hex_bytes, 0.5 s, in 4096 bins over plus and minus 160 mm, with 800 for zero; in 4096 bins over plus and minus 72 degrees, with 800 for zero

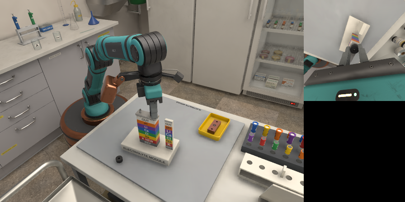R -24 453 572, 0 100 0, 15 0 -99, 24. Camera 649, -4 58 81, 100 7 0

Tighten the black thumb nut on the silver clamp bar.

7FF8008007FB808B52FFF
